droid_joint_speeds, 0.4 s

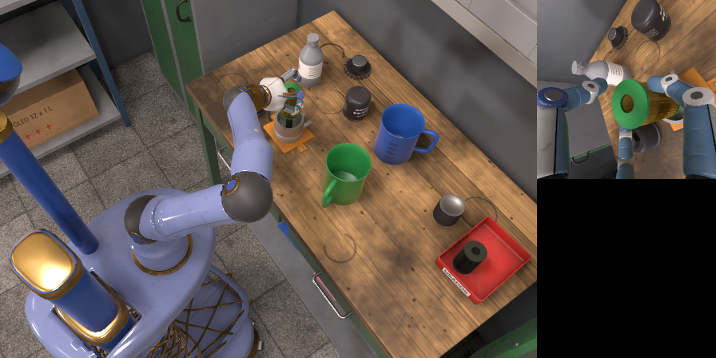R joints 74 48 95 130 -114 47 -92, 586 -13 1079, 81 -3 -58, -58 1 -81, 55, tips 0 -34 146, 32 18 147, -32 17 147. Torso joints 538. Base. Camera -153 -541 2178, 38 32 -87, 63 -77 0

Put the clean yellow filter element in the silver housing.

[-0.19, 0.24, -0.31, 0.13, -0.50, 0.16, 0.29, 0.72, 0.000, 0.000, 0.000, -0.005, 0.000, -0.002, 0.003, 0.000, -0.002, 0.001, 0.000, 0.000, 0.000]
